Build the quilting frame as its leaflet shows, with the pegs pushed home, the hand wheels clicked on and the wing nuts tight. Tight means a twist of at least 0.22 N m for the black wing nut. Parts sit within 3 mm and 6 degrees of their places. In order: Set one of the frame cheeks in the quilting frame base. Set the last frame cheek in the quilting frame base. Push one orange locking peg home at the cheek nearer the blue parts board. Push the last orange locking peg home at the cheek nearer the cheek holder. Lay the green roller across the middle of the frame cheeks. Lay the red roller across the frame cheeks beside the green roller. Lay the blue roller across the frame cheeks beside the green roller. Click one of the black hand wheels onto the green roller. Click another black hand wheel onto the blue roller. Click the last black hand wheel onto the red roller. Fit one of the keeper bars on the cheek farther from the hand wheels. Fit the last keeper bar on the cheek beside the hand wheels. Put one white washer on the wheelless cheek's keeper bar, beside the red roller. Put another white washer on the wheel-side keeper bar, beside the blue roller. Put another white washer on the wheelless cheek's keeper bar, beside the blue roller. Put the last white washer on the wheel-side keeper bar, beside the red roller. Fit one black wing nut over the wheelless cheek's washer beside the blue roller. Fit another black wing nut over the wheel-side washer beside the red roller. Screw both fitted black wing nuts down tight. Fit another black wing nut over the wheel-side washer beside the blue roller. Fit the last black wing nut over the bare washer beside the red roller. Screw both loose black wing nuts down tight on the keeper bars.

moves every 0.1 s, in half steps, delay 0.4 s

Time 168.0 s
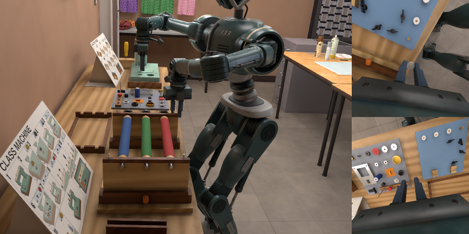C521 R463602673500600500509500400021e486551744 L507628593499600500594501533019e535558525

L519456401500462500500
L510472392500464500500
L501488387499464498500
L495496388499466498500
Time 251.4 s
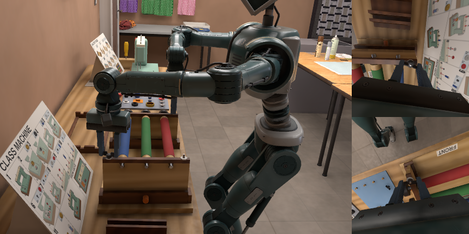C521 R502614566500600501494501400033e508555641 L458614472499600500401499512033e532554460

R501500502500624500500 L499500498499624503500e500496500
R500500500500624500500 L499500498499624503500
R500500500500624500500 L499500498501624502500
R500500500500626500500 L499500498501626502500
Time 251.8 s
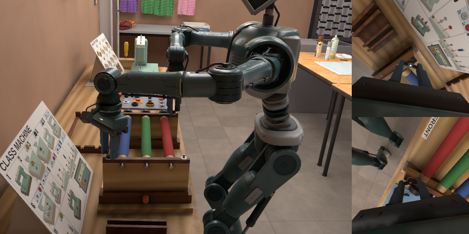C521 R502614566500600500426500433033e508554641 L458614472499600501438499578032e532554459

R500500500500624500500 L498500501501624502500
R500500500500624500500 L498500501501624502500
R500500500500624500500 L498500501501624502500
R500500500500624500500e501490497 L498500501501624502500e498498501
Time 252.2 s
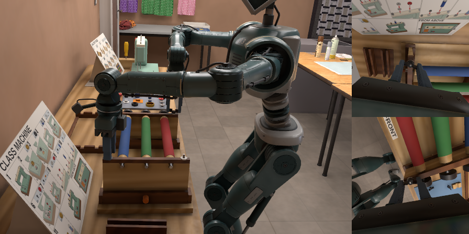C521 R502614566499600500401499516033e508554641 L458614471499600501522499598032e533554459

R500500500500616500500 L498500501501616502500
R500500500500576500500 L498500501501574502500
R500500500500530500500 L500500500501530502500
hold
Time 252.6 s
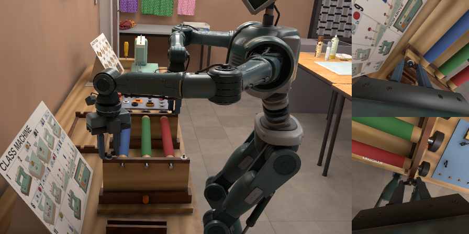C521 R503614566498600500451499587033e508553641 L458614471500600501590500544032e532555460

hold
R500500500500528500500 L500500500501546502500
R500500500500548500500 L498500501501582502500
R500500500500538500500 L498500501501566502500
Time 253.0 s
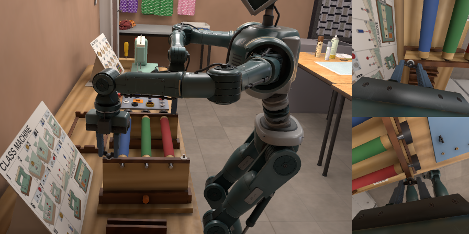C521 R503614566498600501503499600033e508552640 L458614471500600502600500491032e532555460

R500500500500516500500
hold
L500500500
R500500500500504500510 L500500500501502502510
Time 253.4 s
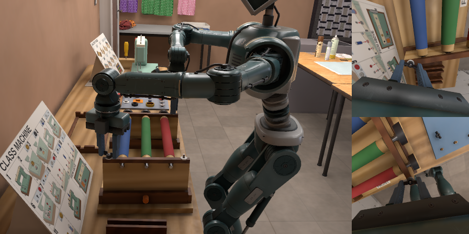C521 R503614566498600501520499598033e508552640 L458614471500600502593501462033e532555460

R500500500500504500509 L500500500501502502509
hold
L500500500500502500500
hold
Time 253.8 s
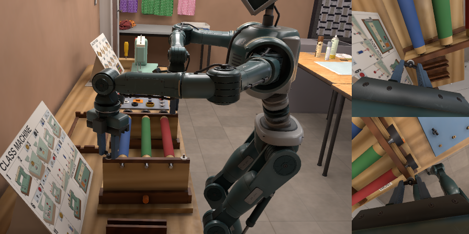C521 R503614566498600501526499597033e508552640 L458614471500600502588501453032e532555460

hold
R500486500 L500486500
R497470503500498500504 L500472500
R482464519500494500500 L500464500
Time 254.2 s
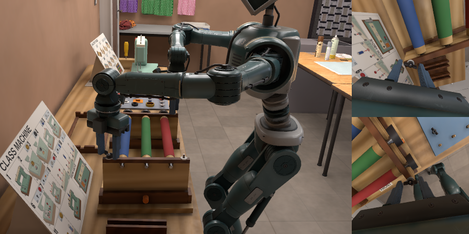C521 R503614566498600501527499596042e508552640 L458614471500600502588501452041e532555460

R464468536500488500500 L500466500
R442480555500482500500 L500478500
R429494565500476500500
R426508569499474498500
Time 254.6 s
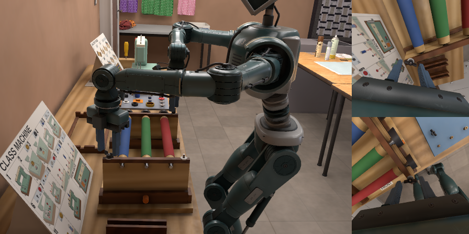C521 R502610567498600501526499597046e508550640 L458610471500600502588501452041e532554460

R428518568499474498500
R430532567500474500500
R432544564501474502500
R439560559502474499500
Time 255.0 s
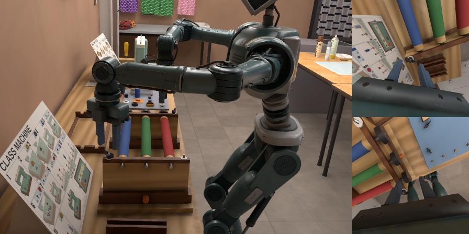C521 R490607579499600501512499599046e509549650 L458606471500600502588501452041e532553460

R445568554502474499500
R448572550500474500500
R448572550501474502500
R450572549500476500500
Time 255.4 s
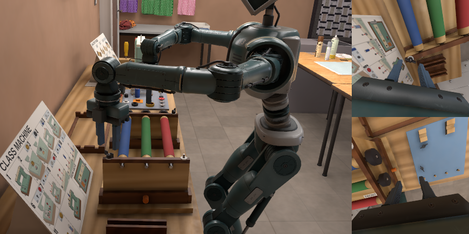C521 R475614593500600501493499600046e510553658 L458606471500600502588501452041e532553460

R454568543500478500500
R464550532501482502500
R479532521501488502500
R490516511
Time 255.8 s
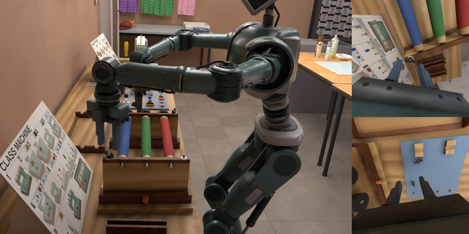C521 R464630604501600502475499597046e511561660 L458606471500600502588501452041e532553460

hold
hold
hold
hold
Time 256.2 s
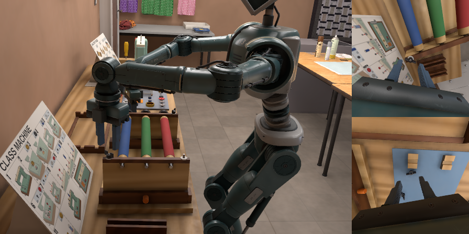C521 R458640610501600502464499593046e511567659 L458606471500600502588501452041e532553460

R500514500498500501500
R501530502
R502546504499500503500
R501552502499502503500
R500548500
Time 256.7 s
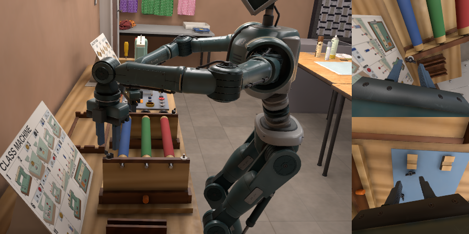C521 R458640610500600502464499593046e511568659 L458606471500600502588501452041e532553460

R500536500
R500520500
hold
hold
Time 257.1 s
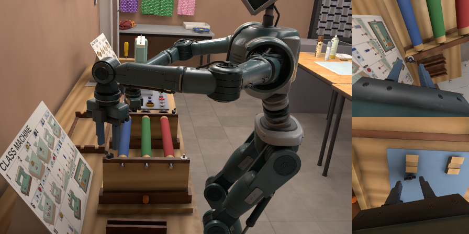C521 R458650611499600501465499594046e512572659 L458606471500600502588501452041e532553460

R500498500500500500460
R500498500500500500460
R500500500500500500460
R500500500500500500466
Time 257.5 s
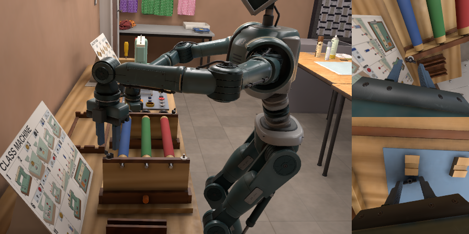C521 R458653611499600501465499594046e512575657 L458606471500600502588501452041e532553460

hold
hold
R500484500 L503498516500498500504e498494501
R502468504 L507498534500494500500e498490501
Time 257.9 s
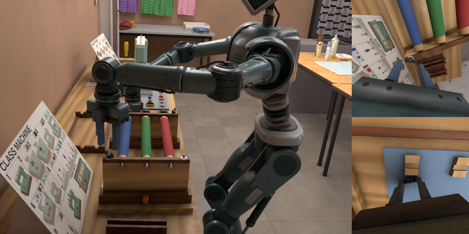C521 R458653611499600501465499594033e512575657 L458606471500600502588501452041e532553460

R507456530 L511494563500488500500
R516458559 L515494586500484500500
R522466582 L517492600500484500500
R529476597 L520492605500482500500
R529480603 L521492605502482499500
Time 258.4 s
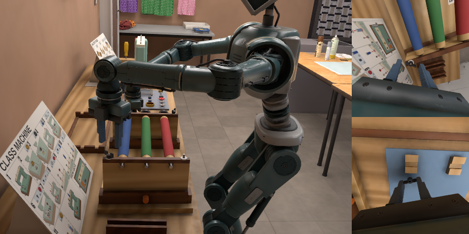C521 R458649612499600501465499594033e512573659 L459606476500600502589501455045e532552460

R528480606 L521492605501482497500
R528482604 L519492604499482498500e468490526
R528482606 L520492605500482500500e464482532
R529482603e555480563 L519492604500482500500e463486534
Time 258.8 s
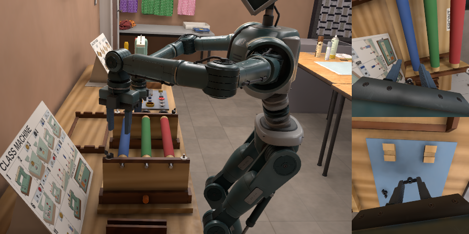C521 R463642630499600501465499594033e517568675 L462604497499600501594501466045e530552461

R529480603e557480558 L519492604502480499500e459490541
R526480600e559480552 L520492605502482499500
R526484596 L520492605500482500500
R519486575 L520490605500482500500
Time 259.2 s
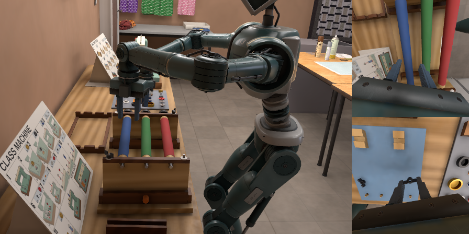C521 R470638652499600500465499594033e528564691 L467603519500600501598501478045e523549467

R513490549500500500500 L519492604500482500500
R506496523 L518496602500482500500
L518502602500480500500e461490573
L518514602502480499500e464494576
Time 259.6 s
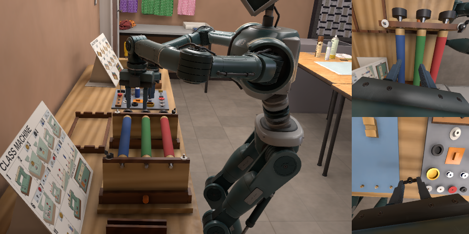C521 R475634672499600500465499594033e540561702 L471601541500600501600500492045e514547477

L518530597502480499500
L517548589500480500500
L516560583500480500500
L515572577500482500500
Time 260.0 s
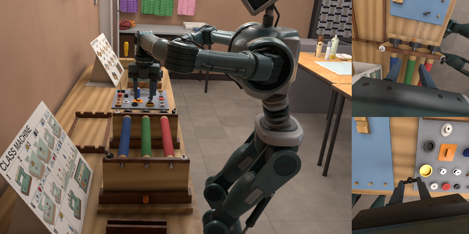C521 R477633677499600500465499594033e544560705 L475601563500600501600500506045e505545491

L514576569500482500500
L513580567500482500500
L512580565501482502500
L514578564501484502500
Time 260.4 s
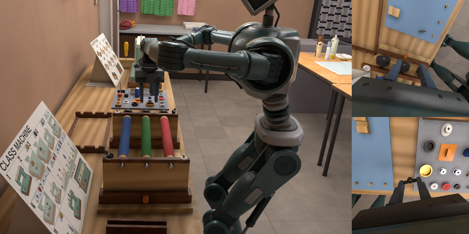C521 R477633677499600500465499594033e544560705 L478611582501600500598499520045e499548508

L512572560500484500500
L508556547500488500500
L504536529501492502500
L502516514
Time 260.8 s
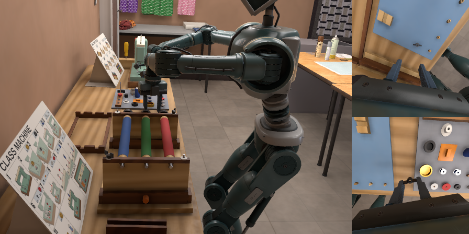C521 R477633677499600500465499594033e544560705 L481628596500600500594500533045e496557522

L502506504
hold
hold
hold
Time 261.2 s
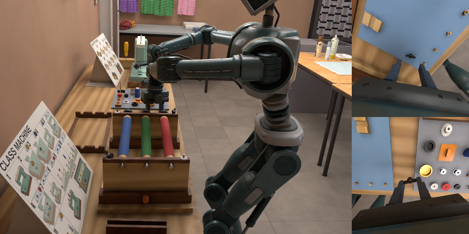C521 R477633677499600500465499594033e544560705 L483639605500600500591500540045e497565533

L497514499
L497530499
L499548498502498499500
L500554500503498501500
L500548500
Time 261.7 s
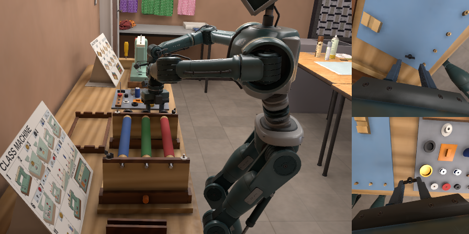C521 R477633677499600500465499594033e544560705 L483639605500600500591500540045e497565533

L500538500
L500522500
hold
hold
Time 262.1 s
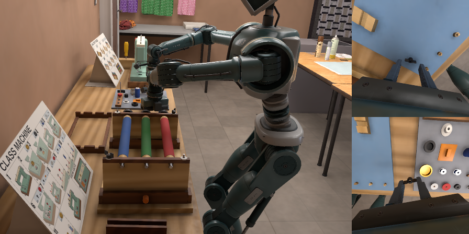C521 R477633677499600500465499594033e544560705 L482648604500600501591500541045e498570534

L500498500500500500460
L500498500500500500460
L500500500500500500460
L500500500
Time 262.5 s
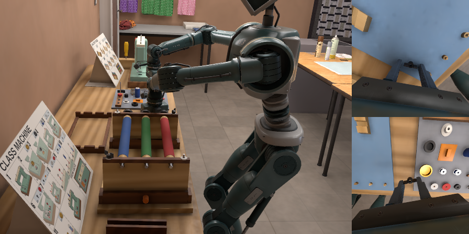C521 R477633677499600500465499594033e544560705 L483653604500600501591500541045e499573535

L500500500500500500460
hold
hold
hold
L500484500
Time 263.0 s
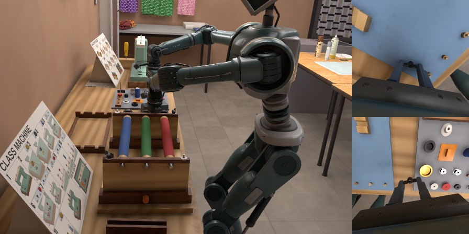C521 R477633677499600500465499594033e544560705 L483653604499600501591500541034e499573535

L499464498500498500500
L499438487500484500500
L498420472499468498500e489448466
L497408460499454498500
L498406452499444498500
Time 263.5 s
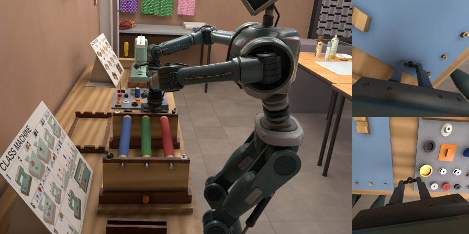C521 R477633677499600500465499594033e544560705 L483652605499600501591500541033e499573535

L498404448499438498500
L500406447499436498500
L501410445499436498500
L500416436499436498500
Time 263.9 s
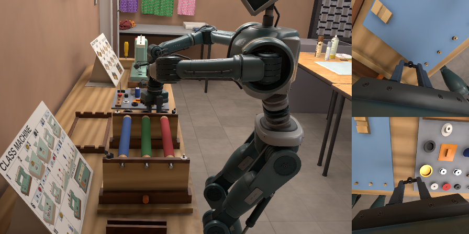C521 R477633677499600500465499594033e544560705 L482636600499600501581500559033e497563528

L498428424499432498500
L497442411499430498500
L497464402499432498500
L499482397499434498500
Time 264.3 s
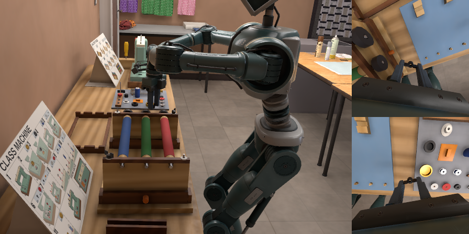C521 R477633677499600500465499594033e544560705 L482616588499600501546499589033e497552515

L499494393499436498500e545488411
L499498391497438499500e550492416
L499500393497438499500
L499500393499438498500
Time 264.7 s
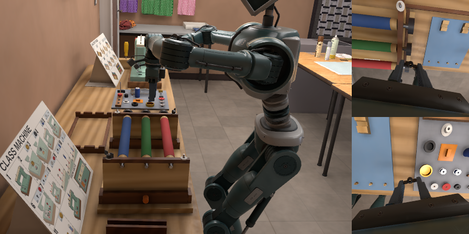C521 R477633677499600500465499594033e544560705 L482604570500600501498499600033e502545497

L498500393499440498500
L499500391499440498500
L498500393497440499500
L499500402498444501500
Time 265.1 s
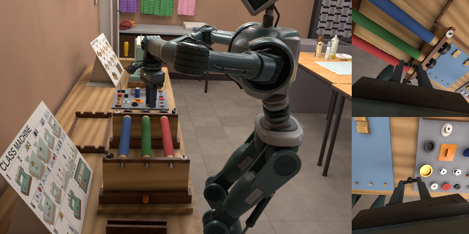C521 R477633677499600500465499594033e544560705 L482603547500600501453499588033e513544479

L500500423498456501500
L500500452500472500500
L498500477499486498500
L498500492
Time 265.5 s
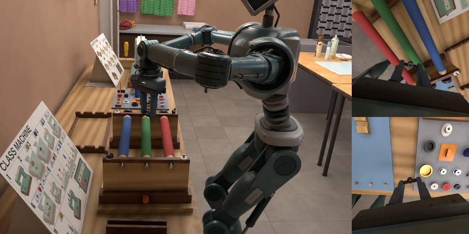C521 R477633677499600500465499594033e544560705 L481603524500600501419500559033e526547464

L500500500498500501500
hold
L500500500
B500500501
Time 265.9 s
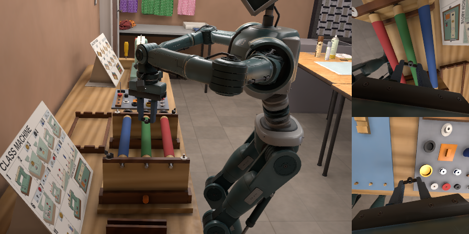C521 R477633677499600500465499594033e544560705 L481603513500600501408500538033e534549459

B500500510
B500500525
B500501543
B500502556
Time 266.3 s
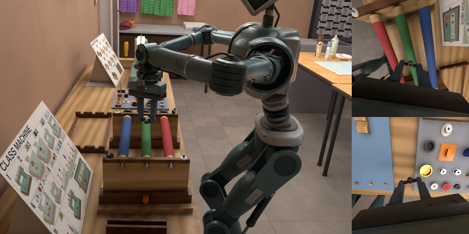C521 R477633677499600500465499594033e544560705 L481603513500600500408500538033e534549459

B500502564
B499501567
B499501565
B500501555
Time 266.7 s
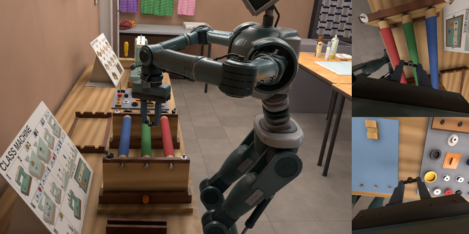C521 R470633669499600500459500591033e536560701 L486603505500600500405500532033e542549455

B500501541
B500501523
hold
hold
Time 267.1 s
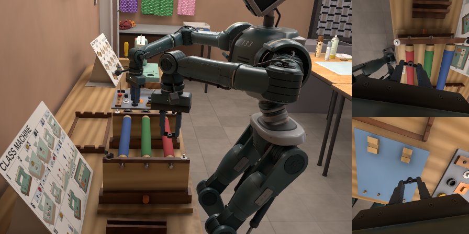C521 R456633643499600500442499581033e514560687 L503603486500600500401500513033e567549447

hold
hold
hold
R500492485500486500500 L504506498
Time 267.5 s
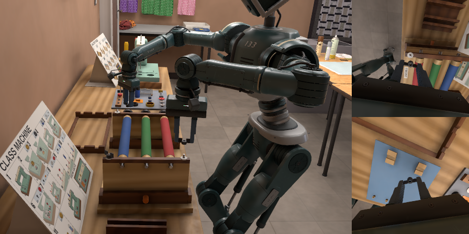C521 R451633631499600500435499576033e506560680 L511603478500600500400500505033e578549445

R498484468500468500500 L506510495500498500500
R496472443502444499500 L506518495
R496464425503426501500 L504520498
R496460414501416502500 L500514500
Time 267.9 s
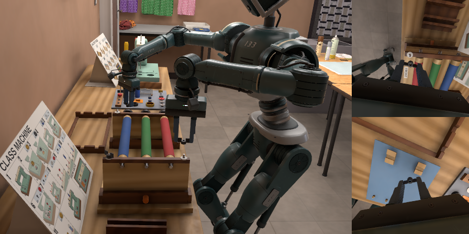C521 R452633632499600500436499577033e506560681 L510603478500600500400500506033e578549445

R495458412500414500500
R495458412502414499500
R495458412500414500500
R495458412500412500500e473478431 Le498500501
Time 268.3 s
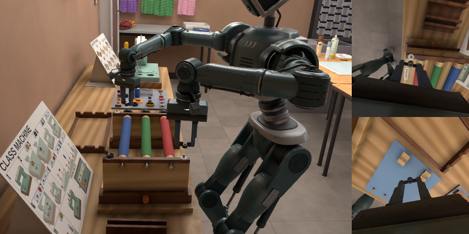C521 R451628621499600500412499548033e501559674 L511606478500600500400500505033e579550445

R496458414500414500500
R494456410501412502500
R495458412501412502500
R496458414500412500500
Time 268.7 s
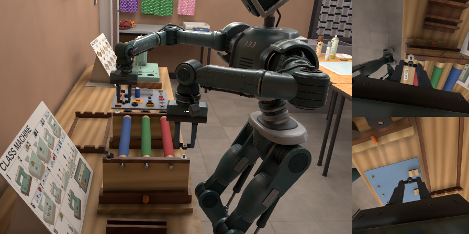C521 R450619602499600500401500486033e495556661 L511607478500600500400500505033e579550445

R495460412502412499500
R495470412500414500500
R495486417500422500500
R497508444500448500500
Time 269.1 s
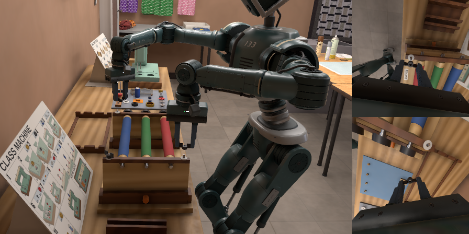C521 R449610583499600501429500430033e490552646 L511607478500600500400500505033e579550445

R499522474501476502500
R498518496
hold
hold
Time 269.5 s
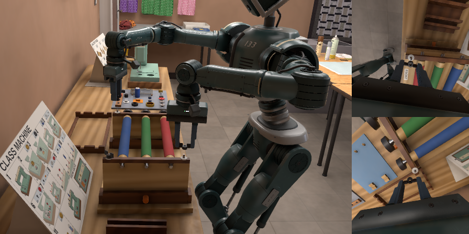C521 R448604565500600501482501402033e489550627 L511607478500600500400500505033e579550445

hold
hold
hold
hold
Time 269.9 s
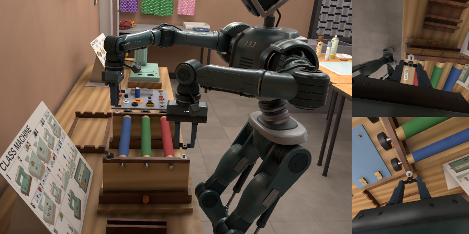C521 R447607562500600501493501400033e490552623 L511607478500600500400500505033e579550445

R504510500499500498500 L498508496
R507520501 L498518492
R507522501 L499520494
R503514501 L499514498
R501506502497500499500 L500508500498500501500
hold
R500504500 L500502500
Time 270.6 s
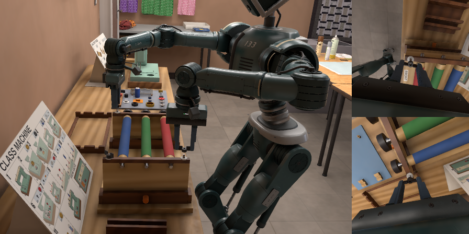C521 R448610562501600501493501400033e489553624 L511609477500600500400500505033e579551445

R502506499 L500504500
R500508500 L500508500
R500510500 L500510500
R500510500 L500510500
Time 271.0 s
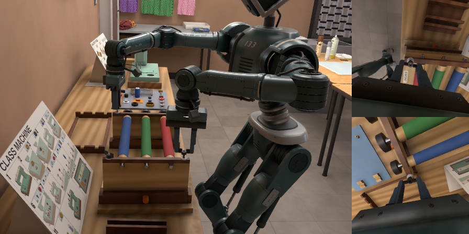C521 R449611562501600500493500400033e489554625 L511610477500600499400500505033e579551445

R500508500 L500508500
hold
hold
R500504500501548502500 L500504500502550499500
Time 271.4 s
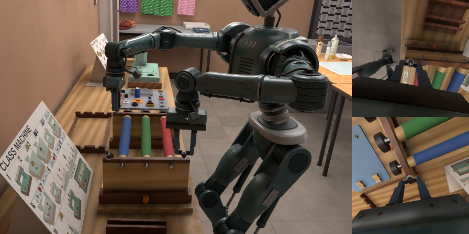C521 R449613562501600500493500400033e489555625 L511612476500600499400500505033e579552445

R501504502500598500500 L500502500502600499500
R502504504500622500500 L500502500502622499500e504500498
R502504504500626500500 L500502500500624500500
R503504503500626500500 L500502500501624502500
